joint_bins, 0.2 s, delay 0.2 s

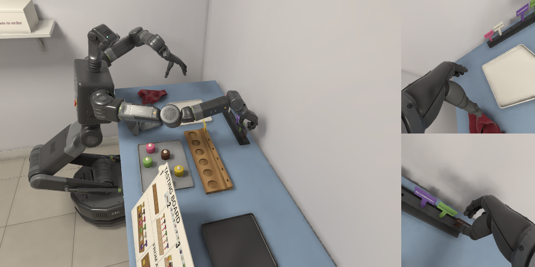R joints 101 35 -52 30 57 -70 -2, 736 -473 917, 0 0 -100, 99 -15 0, 25, tips 14 27 124, 23 67 125, 6 67 125, -10 40 66, -22 39 59. L joints 123 17 -79 100 76 -98 80, 504 -9 1021, 0 0 -100, -100 0 0, 96, tips 15 12 123, 21 -106 124, 4 -106 125, -13 -107 122, -28 -104 102. Torso joints 158. Base. Camera 42 -1312 1770, 34 67 -66, 91 -40 7

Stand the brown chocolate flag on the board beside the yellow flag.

128 127 128 127 128 128 128 64 128 129 128 128 128 128 128 127 128 128 128 128 128 128 128 128 128 128 128 128 128 128 255 128 128 128 128 128 128 128 128 128 128 128 128 128 128 128 128 128 128 128
